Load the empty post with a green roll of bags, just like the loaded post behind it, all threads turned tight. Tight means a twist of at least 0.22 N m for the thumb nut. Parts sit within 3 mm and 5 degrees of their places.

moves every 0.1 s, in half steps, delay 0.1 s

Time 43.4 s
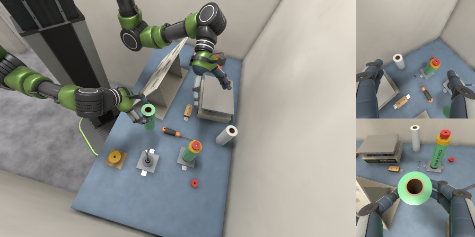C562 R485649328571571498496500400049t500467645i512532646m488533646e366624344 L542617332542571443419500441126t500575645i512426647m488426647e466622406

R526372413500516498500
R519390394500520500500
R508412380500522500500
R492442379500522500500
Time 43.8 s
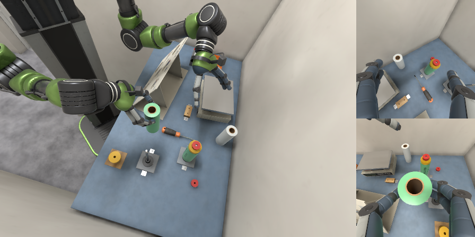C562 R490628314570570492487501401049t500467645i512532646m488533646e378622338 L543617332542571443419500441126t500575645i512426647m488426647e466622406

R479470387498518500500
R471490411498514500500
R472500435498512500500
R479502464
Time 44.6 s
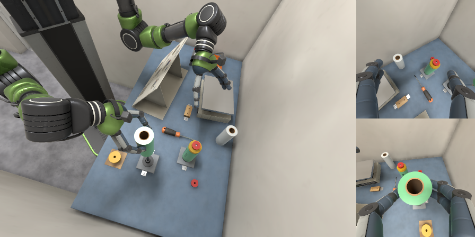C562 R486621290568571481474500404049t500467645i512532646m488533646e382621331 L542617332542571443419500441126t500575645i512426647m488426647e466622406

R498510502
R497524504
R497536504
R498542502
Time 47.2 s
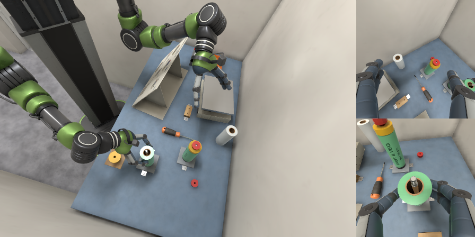C562 R486669290568571482474500403050t500466645i512532646m488533646e375623336 L542617332542571443419500441126t500575645i512426647m488426647e466622406

R490482502500500500500t500497500i500503500m500503500
R481468505500504500500t500497500i500504500m500504500
R464448509t500489500i500511500m500511500
R446440512498502500500
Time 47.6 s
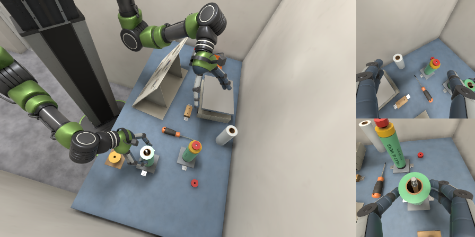C562 R486668290569571482475500403055t500463645i512535646m488535646e374623337 L543617332542571443419500441126t500575645i512426647m488426647e466622406

R414456509492498501500
R386488507488494500500
R368524504486492500500i500502500
R366550505486490498500
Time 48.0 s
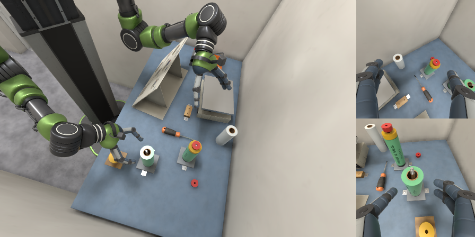C562 R473660291568570480475497403075t500453645i512545647m488545646e366624343 L542617332542571443419500441126t500575645i512426647m488426647e466622406

R371570508488490496500
R383582512491490495500
R403588515493492495500
R427586515493494495500
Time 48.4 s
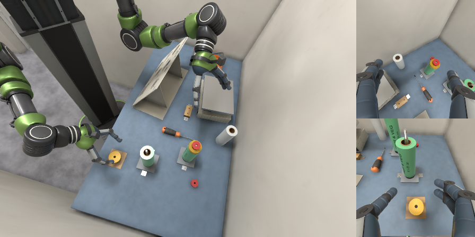C562 R452670292571567479480490402076t500453645i512546647m488545646e356623355 L542617332542571443419500441126t500575645i512426647m488426647e466622406

R456576511
R479562505496498497500
R491538503
R498520502
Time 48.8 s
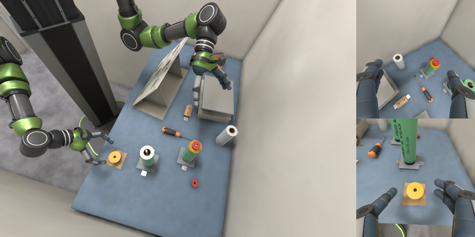C562 R442683294574564479483488402076t500453645i512546647m488545646e354623359 L542617332542571443419500441126t500575645i512426647m488426647e466622406

hold
hold
R498498500
hold
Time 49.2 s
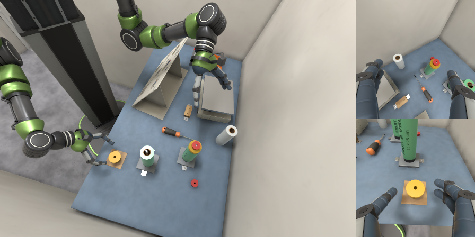C562 R442686294574564479483488402076t500453645i512546647m488545646e355623359 L542617332542571443419500441126t500575645i512426647m488426647e466622406

R502506498t500501500i500499500m500499500
R512522498t500506500i500496500m500496500
R521538495502498500500t500504500i500497500
R525548494t500504500i500496500m500496500
R525548494t500510499i500491499m500492499
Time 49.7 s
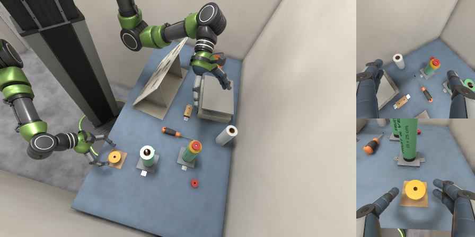C562 R444690294574565480483488402069t500457645i512543647m488542646e356623357 L542617332542571443419500441126t500575645i512426647m488426647e466622406

R521540495t500503500i500498500m500498500
R515528496t500498500m500501500
hold
hold
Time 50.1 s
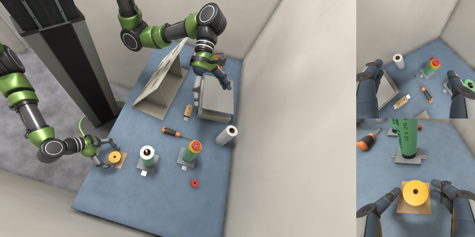C562 R448696292574565480484488402063t500460645i512540646m488540646e359624352 L542617332542571443419500441126t500575645i512426647m488426647e466622406

hold
R498500502
hold
Rt500504500i500496500m500496500
Rt500512500i500488500m500488500
Rt500512500i500488500
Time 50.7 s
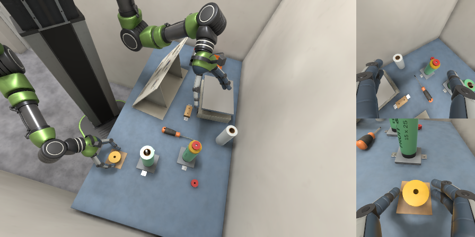C562 R448697292574565480484488402061t500460645i512538647m488538646e359624351 L542617332542571443419500441126t500575645i512426647m488426647e466622406

Rt500512500i500488500m500488500
Rt500501500i500501500m500499500
Rt500503499i500500499m500495499
Rt500507498i500498499m500491498
Rt500509498
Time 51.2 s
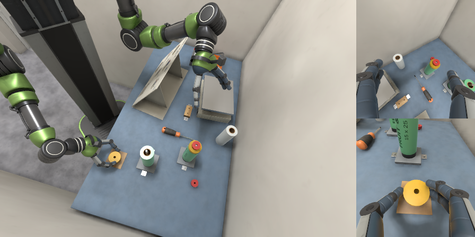C562 R448697293574565480484488402048t500467646i512529646m488534647e359624351 L542617332542571443419500441126t500575645i512426647m488426647e466622406

R500496500t500510498i500495499m500489498
R500486500m500488498
R500472500
R498460502i500498500
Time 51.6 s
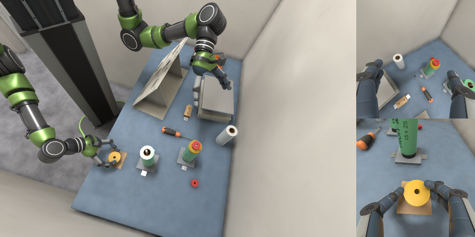C562 R448696292574565480484488402043t500469645i512525645m488534647e359624351 L542617332542571443419500441126t500575645i512426647m488426647e466622406

R500452502
R504438501
R513420496
R526400492
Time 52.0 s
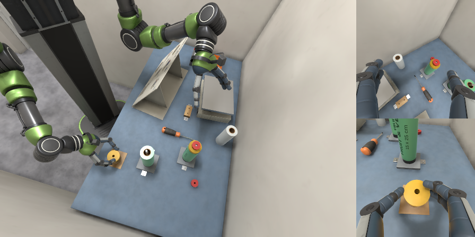C562 R449689292573565480484488402043t500469645i512523645m488534647e357623353 L542617332542571443419500441126t500575645i512426647m488426647e466622406

R536384491
R543374495
R547368495
R549368497
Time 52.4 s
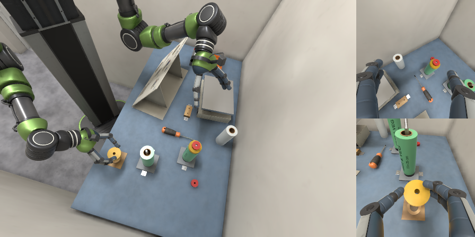C562 R454671291573565480484488402042t500469645i512523645m488534647e357624353 L542617332542571443419500441126t500575645i512426647m488426647e466622406

R551374498
R553392498
R555416496500500498500
R555448496
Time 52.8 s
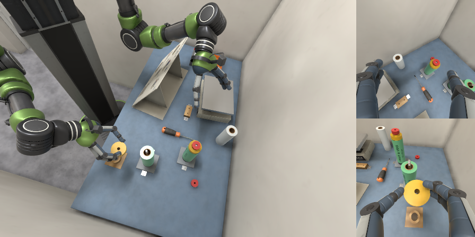C562 R461653291573565480484488402042t500469645i512523645m488534647e361624348 L542617332542571443419500441126t500575645i512426647m488426647e466622406

R547474497
R531492499
R514496500
hold
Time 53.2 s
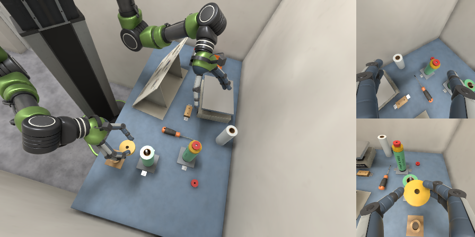C562 R471644290574565480484489402042t500469645i512523645m488534647e366624342 L543617332542571443419500441126t500575645i512426647m488426647e466622406

hold
hold
hold
R516496502
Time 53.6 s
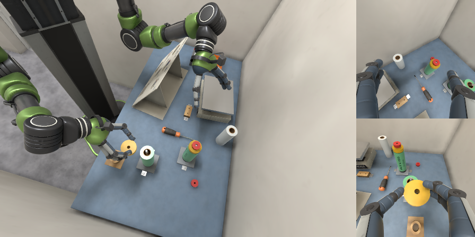C562 R472644290574564480484489402042t500469645i512523645m488534647e366624342 L542617332542571443419500441126t500575645i512426647m488426647e466622406

R536494504
R558492505
R566492504498500502500
R562494504
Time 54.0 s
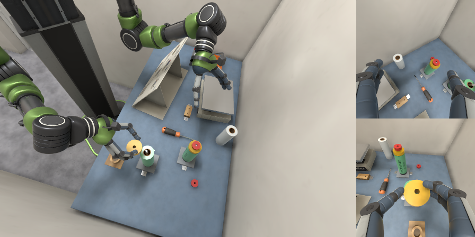C562 R478643290574564480484489402042t500469645i512523645m488534647e369624340 L542617332542571443419500441126t500575645i512426647m488426647e466622406

R550502504
R530512505
R514518502
R502524502
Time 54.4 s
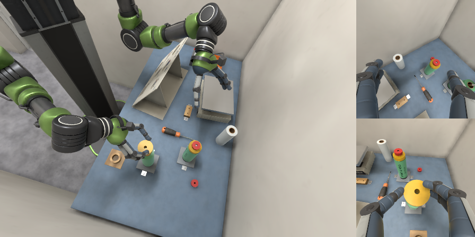C562 R486644290573565479484487402042t500469645i512523645m488534647e375623336 L543617332542571443419500441126t500575645i512426647m488426647e466622406

R498526502
R498528502
R498528502
R498528500
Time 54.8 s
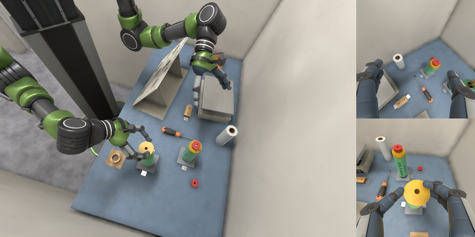C562 R486648291573565479484488402042t500469645i512523645m488534647e375623337 L542617332542571443419500441126t500575645i512426647m488426647e466622406

R498528500
R498528500
R498530502
R498532502
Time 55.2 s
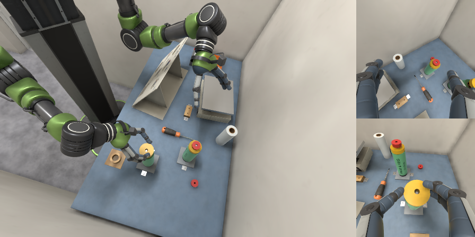C562 R487654290573565479484487402042t500469645i512523645m488534647e374623337 L542617332542571443419500441126t500575645i512426647m488426647e466622406

R498532502500502502500
R498524502
hold
hold
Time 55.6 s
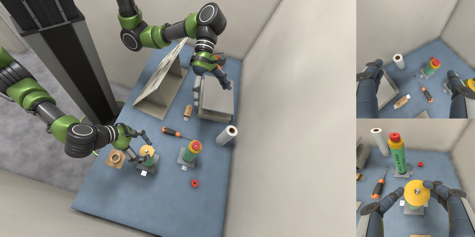C562 R487659290573565479483487402042t500469645i512523645m488534647e374623337 L542617332542571443419500441126t500575645i512426647m488426647e466622406

hold
R496498501500498500500t500506499m500490498
R498498500500496500500t500502500m500497500
R498498500t500499500i500501500m500501500
R498496500t500498500i500502500m500502500
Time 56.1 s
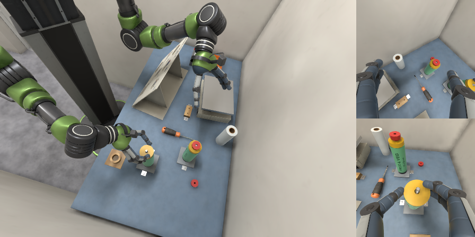C562 R487659290573565480484487402043t500468645i512523645m488535647e374623337 L542617332542571443419500441126t500575645i512426647m488426647e466622406

R491482503t500497500i500504500m500503500
R483466503500504500500t500496500i500505500m500504500
R467446503500508502500t500488500i500518501m500511500
R448436498501516506500t500488500i500519501
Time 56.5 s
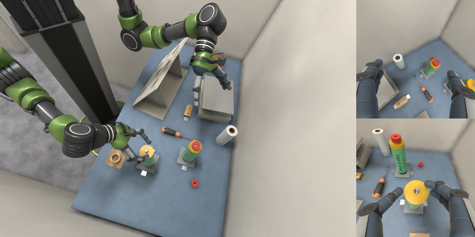C562 R485656291573566479484487402052t500464645i512527645m488539647e374623337 L543617332542571443419500441126t500575645i512426647m488426647e466622406

R421440486502532512500t500491500i500515501m500505500
R399454472505548517500
R386470462507562519500i500503500
R381480457507568519500
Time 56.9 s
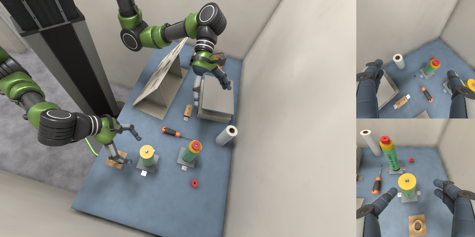C562 R472647288563571468466487407075t500454645i512545647m488546647e367624342 L542617332542571443419500441126t500575645i512426647m488426647e466622406

R383484458508570515500i500501500
R383484458508572513500
R387484460509572507500
R388482462507574505500
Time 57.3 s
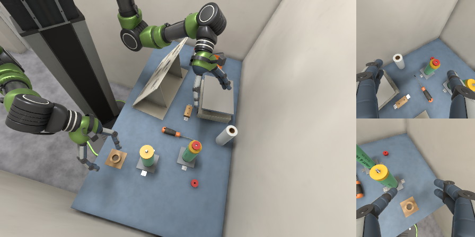C562 R452644280539578451434487426075t500453645i512545647m488546647e359624349 L542617332542571443419500441126t500575645i512426647m488426647e466622406

R390482465508572501500
R390480465507572497500
R392482465505572493500
R396482466505572491500
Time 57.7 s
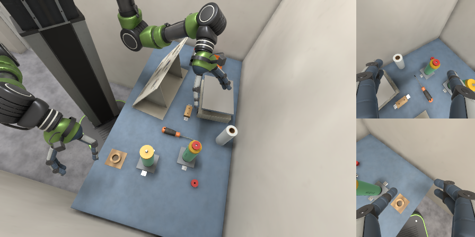C562 R434641273517581443409490459075t500453645i512546647m488546647e353623356 L542617332542571443419500441126t500575645i512426647m488426647e466622406

R404482469504568490500
R412482470502562488500
R427486475500552490500
R442488481500542490500
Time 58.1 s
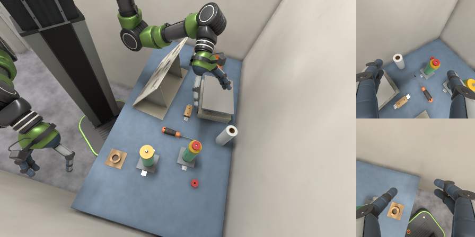C562 R418639268499582442400496496075t500453645i512546647m488546647e349621362 L542617332542571443419500441126t500575645i512426647m488426647e466622406

R463492488499526494500
hold
R492498499500504500500
hold
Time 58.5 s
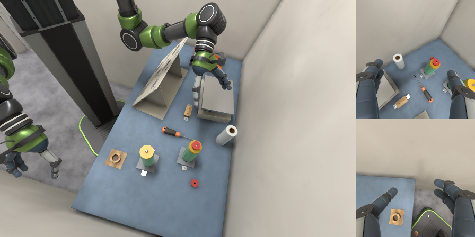C562 R412638266494582443401500511075t500453645i512546647m488546647e349621365 L542617332542571443419500441126t500575645i512426647m488426647e466622406

hold
hold
B501500503
B503500512
B506500525
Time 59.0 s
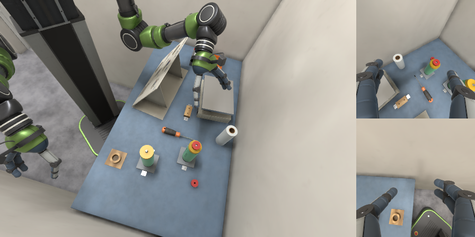C562 R412638266494582443401500511075t500453645i512546647m488546647e349621364 L542617332542571443419500441126t500575645i512426647m488426647e466622406

B509500539
B512500551
B515500562
B517501569
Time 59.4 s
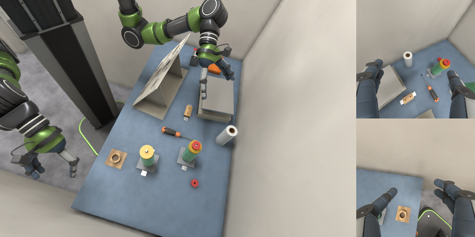C562 R424637266498582443400500503075t500453645i512546647m488546647e354621357 L549617343547571447425500434126t500575645i512426647m488426647e467622411

R500500502 B518501575
B519501578
B519501579
B518501576
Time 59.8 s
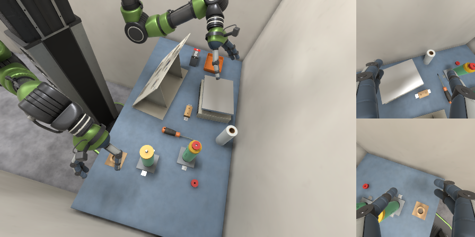C562 R459638270512582444402500479075t500453645i512546647m488546647e369621344 L563617374557571459442500419126t500575645i512426647m488426647e467622421

B517500571
B515500563
B513500554
B510501543
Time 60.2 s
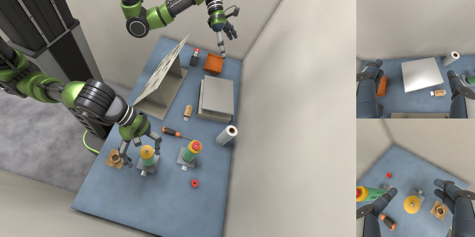C562 R489638281523582447409500460075t500453645i512546647m488546647e384621335 L568617404565571472460500408126t500575645i512426647m488426647e465622430

B507500531
B504500517
hold
hold
